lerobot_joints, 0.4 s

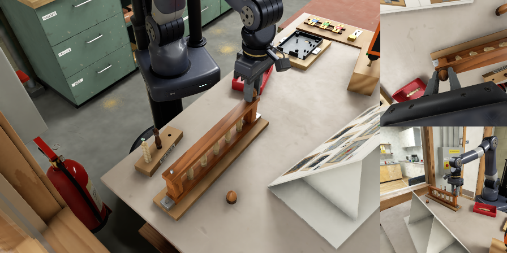R joints -13 27 78 0 75 165, 505 104 1040, 0 0 -100, 47 -88 0, 24. Torso joints 487. Camera 1033 -223 1561, -67 19 -72, 34 94 -7
{"j1.pos": -13.1, "j2.pos": 27.3, "j3.pos": 77.8, "j4.pos": 0.0, "j5.pos": 75.0, "j6.pos": 165.0, "grip.pos": 22, "t1.pos": 487.4}

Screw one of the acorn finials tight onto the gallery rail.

{"j1.pos": -13.1, "j2.pos": 27.3, "j3.pos": 77.9, "j4.pos": 0.0, "j5.pos": 75.0, "j6.pos": 164.6, "grip.pos": 36, "t1.pos": 487.4}
